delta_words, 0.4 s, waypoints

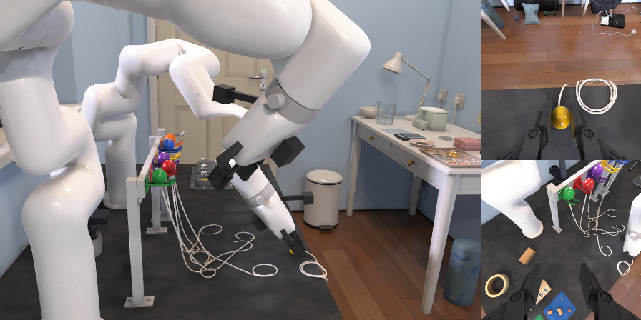R -6 209 620, -49 79 37, 61 0 79, 56. L 151 504 944, 59 81 2, 4 0 -100, 28. Camera 547, 1 29 96, 100 -2 0

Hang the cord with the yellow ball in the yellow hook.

R right 0 L left 83 up 138 away 2 cw 3 tipleft 3 close 10
